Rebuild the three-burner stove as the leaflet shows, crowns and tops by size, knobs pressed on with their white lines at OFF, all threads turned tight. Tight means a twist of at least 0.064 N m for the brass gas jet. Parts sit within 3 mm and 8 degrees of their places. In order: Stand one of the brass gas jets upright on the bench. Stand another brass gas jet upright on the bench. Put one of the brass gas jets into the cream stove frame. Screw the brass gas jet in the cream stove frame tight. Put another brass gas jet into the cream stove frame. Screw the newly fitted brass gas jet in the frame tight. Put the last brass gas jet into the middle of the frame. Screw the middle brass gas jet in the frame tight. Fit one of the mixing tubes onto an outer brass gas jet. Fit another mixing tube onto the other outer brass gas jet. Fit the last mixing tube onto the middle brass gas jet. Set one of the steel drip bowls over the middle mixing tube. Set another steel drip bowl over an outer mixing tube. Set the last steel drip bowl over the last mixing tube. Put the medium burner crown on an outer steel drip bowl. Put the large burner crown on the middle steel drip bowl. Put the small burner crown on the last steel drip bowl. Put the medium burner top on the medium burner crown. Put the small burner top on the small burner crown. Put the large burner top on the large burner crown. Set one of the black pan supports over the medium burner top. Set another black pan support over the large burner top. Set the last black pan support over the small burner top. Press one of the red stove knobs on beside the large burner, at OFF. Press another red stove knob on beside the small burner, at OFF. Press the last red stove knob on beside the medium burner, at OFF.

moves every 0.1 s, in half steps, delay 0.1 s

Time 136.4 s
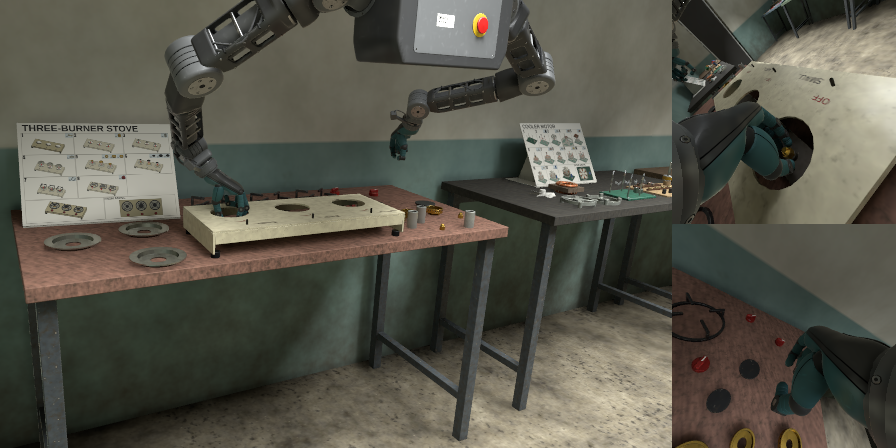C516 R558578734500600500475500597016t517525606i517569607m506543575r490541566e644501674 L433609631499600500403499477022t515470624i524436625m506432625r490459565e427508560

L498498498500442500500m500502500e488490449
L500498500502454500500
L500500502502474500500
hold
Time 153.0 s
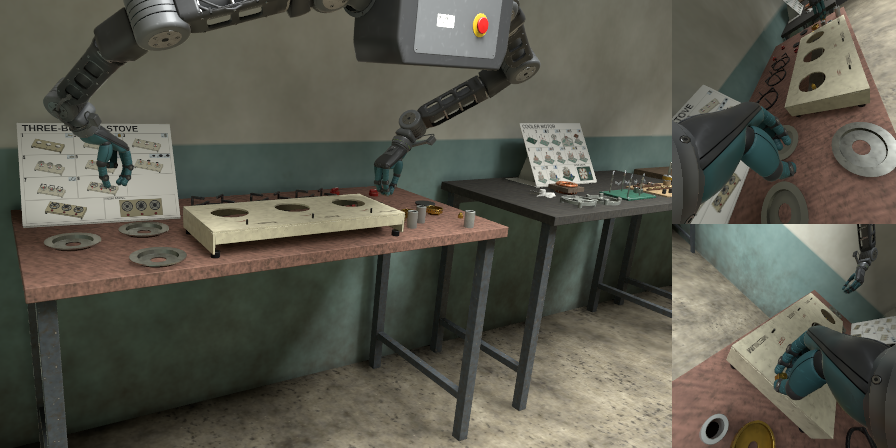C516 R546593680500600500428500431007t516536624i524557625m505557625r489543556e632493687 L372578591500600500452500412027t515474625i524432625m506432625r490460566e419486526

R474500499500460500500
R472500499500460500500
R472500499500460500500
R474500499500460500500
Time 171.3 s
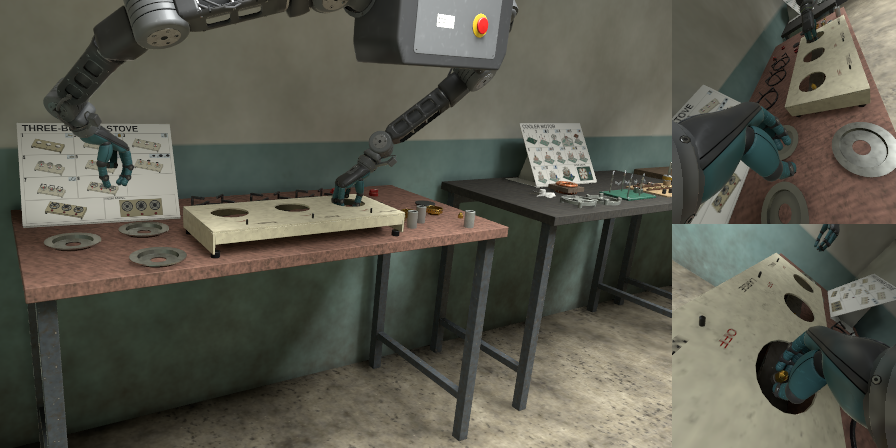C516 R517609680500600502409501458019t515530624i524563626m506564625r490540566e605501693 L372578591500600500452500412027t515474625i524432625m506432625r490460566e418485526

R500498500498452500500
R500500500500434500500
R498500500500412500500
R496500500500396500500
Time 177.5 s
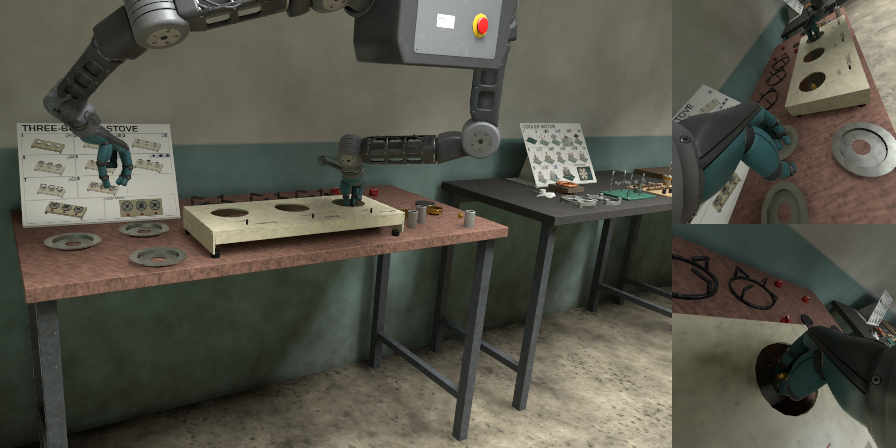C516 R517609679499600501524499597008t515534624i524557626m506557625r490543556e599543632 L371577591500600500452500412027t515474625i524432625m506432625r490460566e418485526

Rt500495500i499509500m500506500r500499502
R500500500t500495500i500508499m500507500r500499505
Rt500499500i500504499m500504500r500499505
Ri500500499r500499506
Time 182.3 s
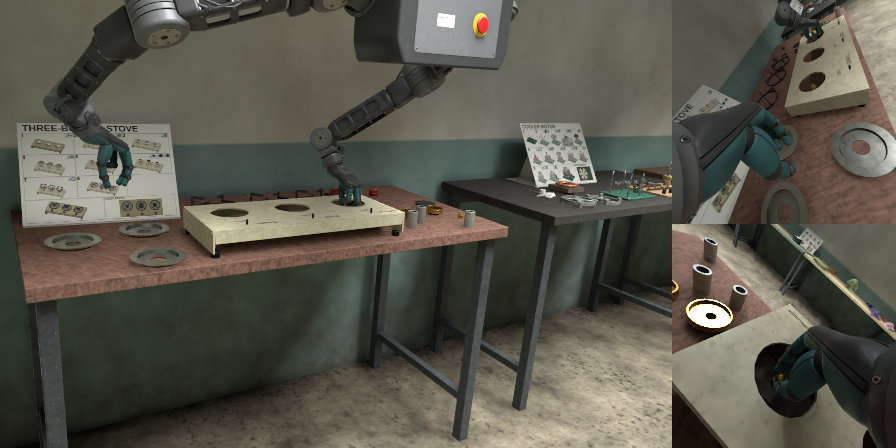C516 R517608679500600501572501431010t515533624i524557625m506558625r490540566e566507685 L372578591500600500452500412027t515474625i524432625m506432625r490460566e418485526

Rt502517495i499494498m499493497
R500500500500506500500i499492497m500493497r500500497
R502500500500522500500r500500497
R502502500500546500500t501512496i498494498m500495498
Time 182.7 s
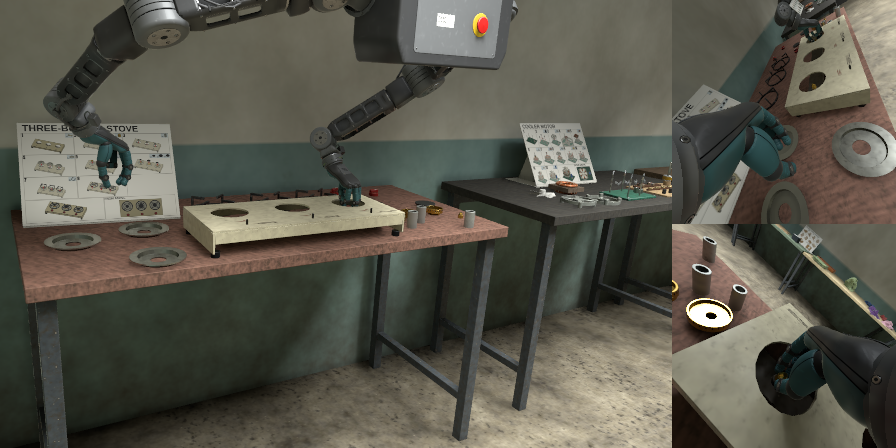C516 R516609679500600501570501429006t515536624i524558625m506557625r490540562e566507685 L371577591500600500452500412027t515474625i524432625m506432625r490460566e418485526

R502502500500576502500t501510497i498495499m500496498r500500497
R502502498500598502500t501511496i498495498m500495498e577506521
R502500498500608502500t501513496i499493498r500501497
R500500498498610502500t502515495i499492497m500494497
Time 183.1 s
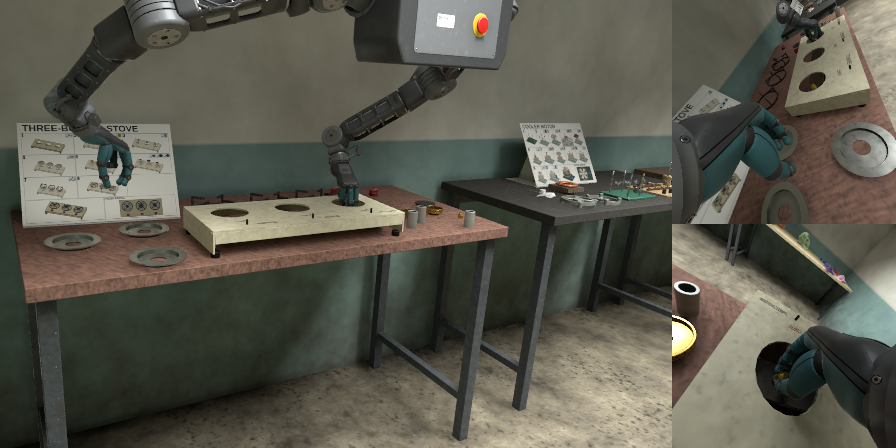C516 R517609679500600502524502403007t515536624i524558625m506557625r490540559e575509687 L372578591500600500452500412027t515474625i524432625m506432625r490460566e418485526

R500500498498610502500r500501498e602500508
R500502498498610502500i498493497r500501498
R500502498500610502500
R500500498500602502500e581488501
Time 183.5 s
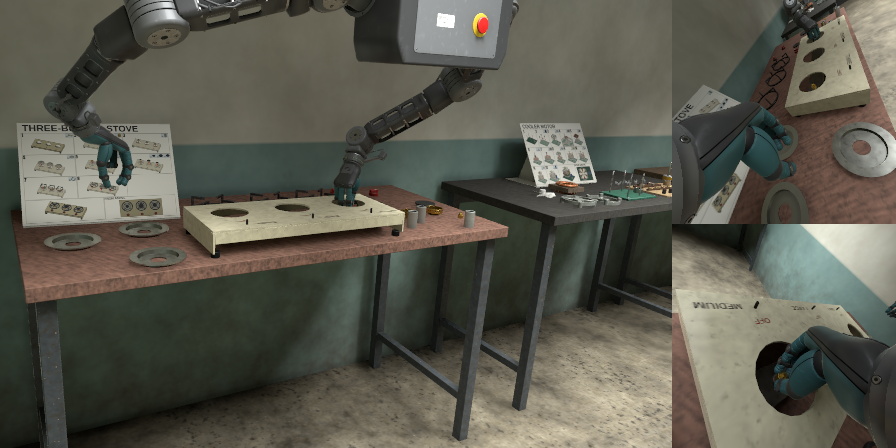C516 R517609679500600501451501413006t515536624i524557625m506557624r490542556e594509689 L372577591500600500452500412027t515474625i524432625m506432625r490460566e418485526

R500500498500582502500r500501500
R498500500500566502500
R500502498500558502500
R500502500500554502500t501513496i498494498m500495498
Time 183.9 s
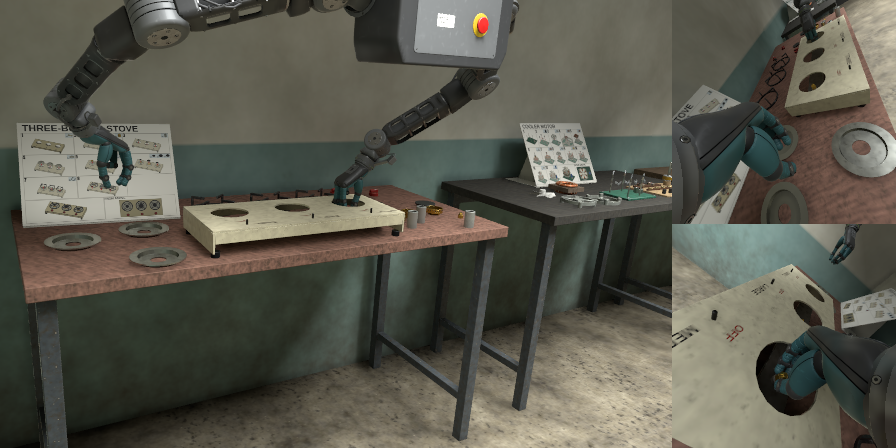C516 R517609679500600501412501452006t515536624i524557625m506557624r490543556e607506690 L372578591500600500452500412027t515474625i524432625m506432625r490460566e418485526

R500500498500546502500t501511496
R498500496500546502500t501513496e538532467
R498502496498552500500t502514495i498493497m500494497
R498500498500556500500t502513496i499494498m500495498
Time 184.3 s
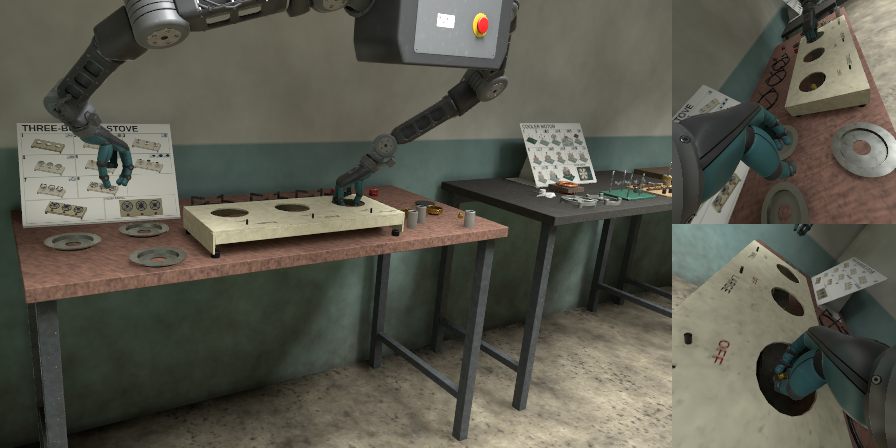C516 R517609679500600501401500484007t515535624i523557625m506557625r490543556e612507688 L372578591500600500452500412027t515474625i524432625m506432625r490460566e418485526

R498500500500558500500t502515495i499493498m500494497
R498500498500572502500
R496500498500588502500
R498500500500600502500
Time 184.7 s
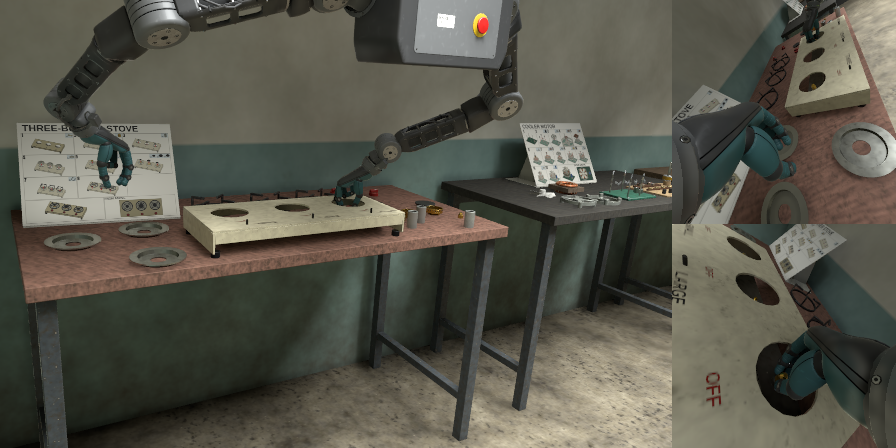C516 R517609679500600501404500528007t515536624i524557625m506558625r490543556e621519674 L372578591500600500452500412027t515474625i524432625m506432625r490460566e418485526

R498500502500606502500
R498500502502610500500e459572374
R498500502502612500500
R498500502502612500500e415552397
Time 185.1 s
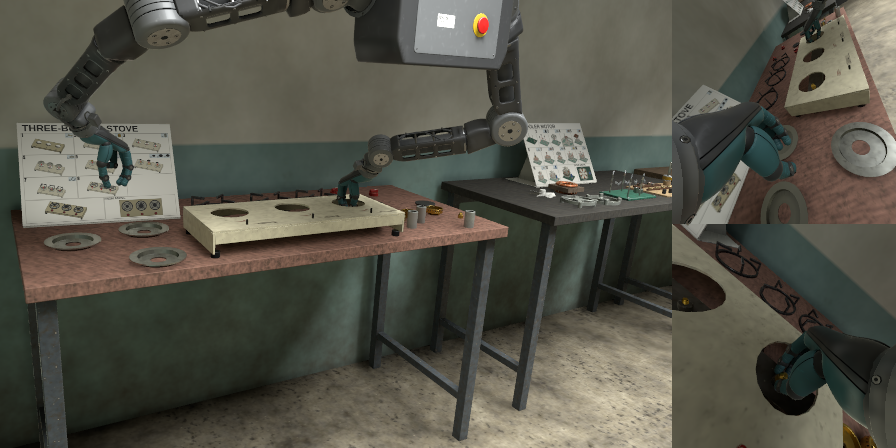C516 R517609679499600501446499584007t514536624i524557625m506558625r490543556e620534649 L372578590500600500452500412027t515474625i524432625m506432625r490460566e418485526

R498498502500612500500e404538417
R500498502500594500500e414522456
R500498502500568498500e437510491
R502498502500538498500
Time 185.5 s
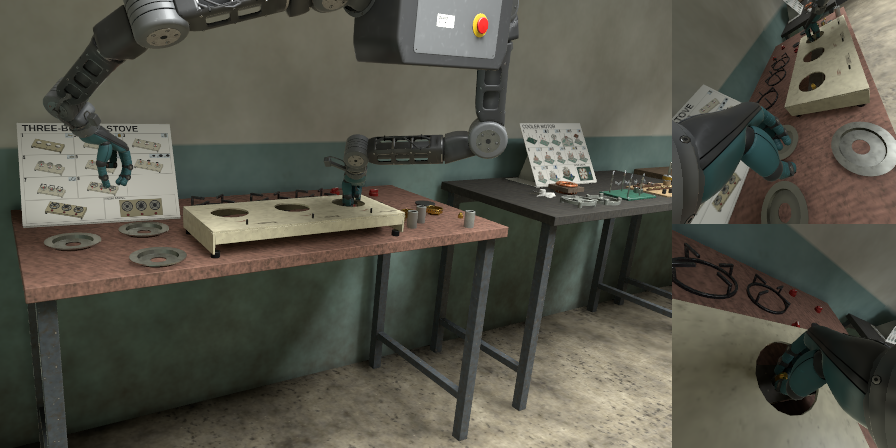C516 R517609679498600501512499599007t514536624i524557625m506558625r490543556e604542632 L371577590500600500452500412027t515474625i524432625m506432625r490460566e418485526

R500498502500518498500e483500508
Rt503515495
hold
Rt503514496i498494498m500494498
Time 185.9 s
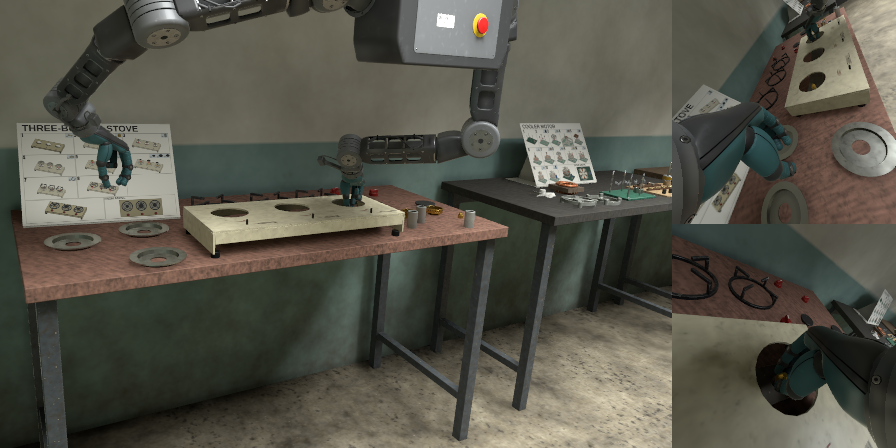C516 R517609679499600501524499597007t515536624i524557625m506558625r490543556e599543633 L371577591500600500452500412027t515474625i524432625m506432625r490460566e418485526

Rt502510497i499496498m500496498
Rt500503499i500499499m500499499
Rt500499500i500501500m500502500
Rt500497500i500503500m500504500
Rt500496500i500505500m500505500
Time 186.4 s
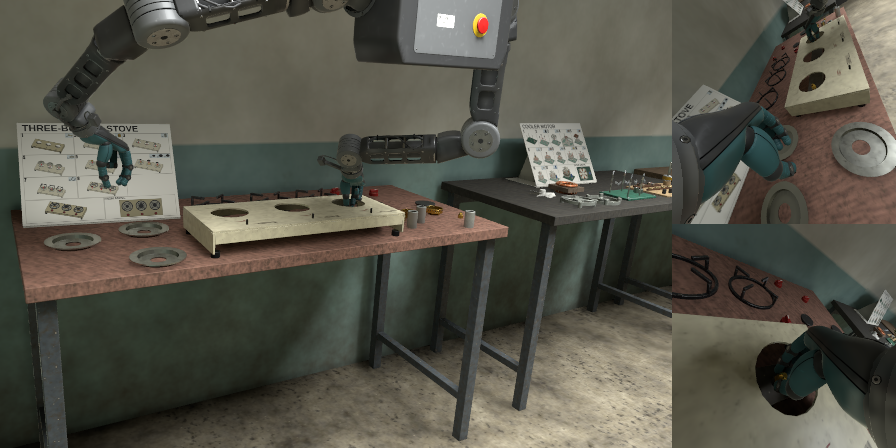C516 R517609679499600501524499597009t515534624i525558625m506558625r490543556e599543634 L372578591500600500452500412027t515474625i524432625m506432625r490460566e418485526

Ri500504500
Rm500502500
Ri500502500r500499504
R500502498500496500500r500498506
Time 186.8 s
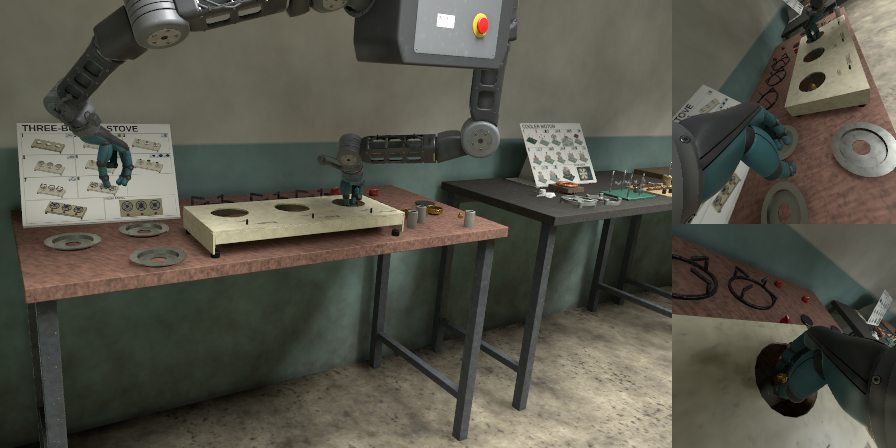C516 R517608679499600501524499597017t515531624i524562625m506563625r490543556e599543634 L372578591500600500452500412027t515474625i524432625m506432625r490460566e418485526

R500502500500482500500m500501500r500497507
R502500500500462500500i499500500r500499505
R502500502500432500500r500500504
R500500500500408500500e584470567
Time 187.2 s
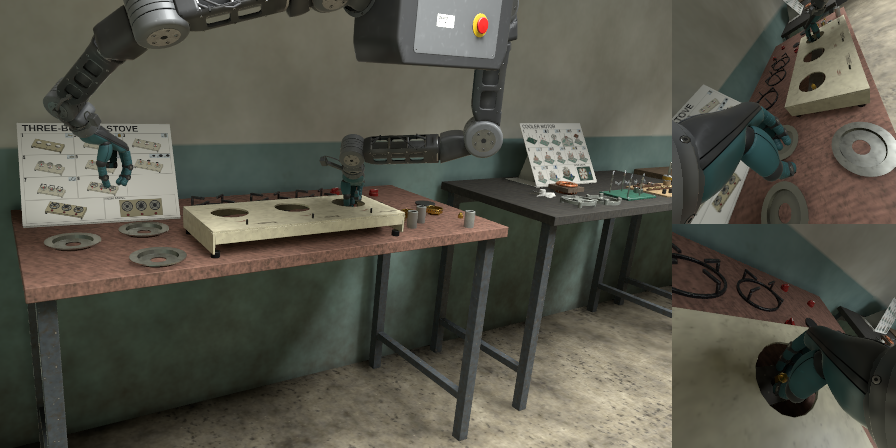C516 R517609679499600501512499599018t515530624i524564625m506564625r490540563e602542635 L371577591500600500452500412027t515474625i524432625m506432625r490460566e418485526

R500500500500394500500r500500502
R500500502500390500500
R500500500500390500500e559436604
R500500500500390500500
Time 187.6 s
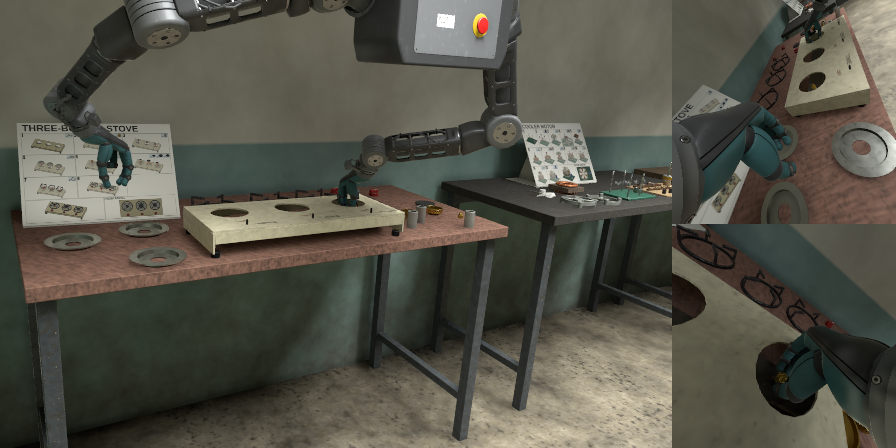C516 R517609679500600501439499579018t515530624i523563625m506564625r490540566e620532655 L372578591500600500452500412027t515474625i524432625m506432625r490460566e418485526

R500498500500394500500
R500500500498400500500
R500500500498416500500
R500498504498432500500
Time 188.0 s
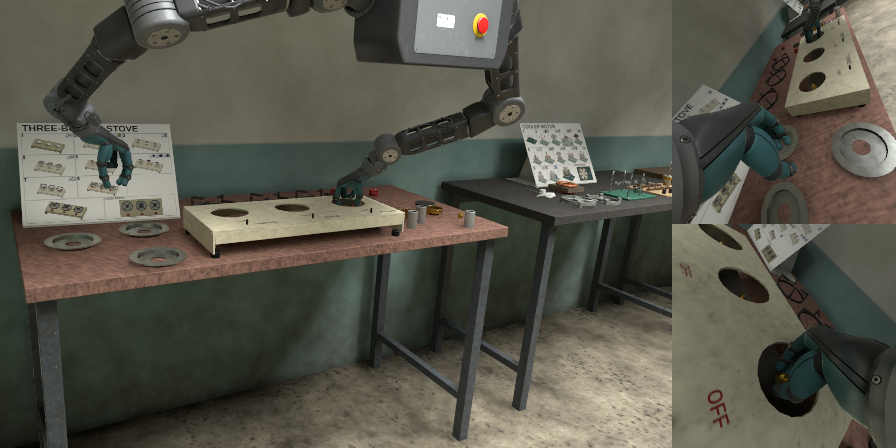C516 R517609678500600502404499528018t515530624i523563625m506564625r490540566e622521672 L372578591500600500452500412027t515474625i524432625m506432625r490460566e418485526

R502500500498442500500
R500500500498446498500e437426580
R500500504498452498500
R499498508500458498500e436440552
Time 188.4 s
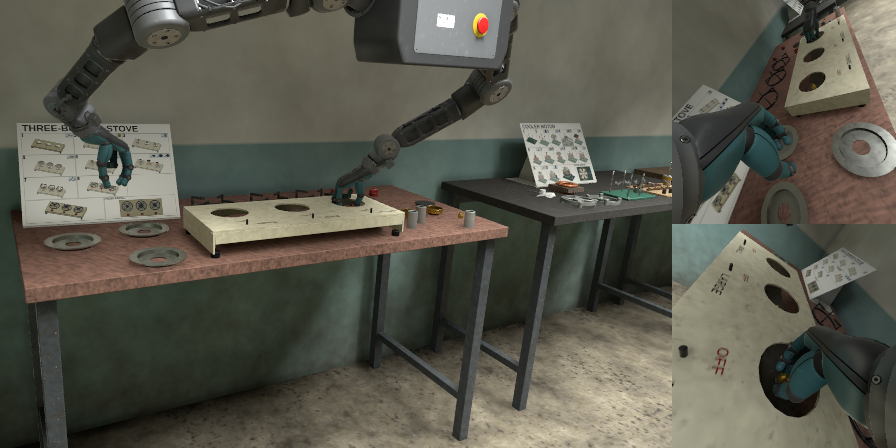C516 R517609678499600501401500485018t515530624i523563625m506564625r490540566e613508687 L372578591500600500452500412027t515474625i524432625m506432625r490460566e418485526

R501500506500460498500e460472523
R498500500500458500500e486504500
R496498498498456500500e500528484
R498498498498456500500e502536480
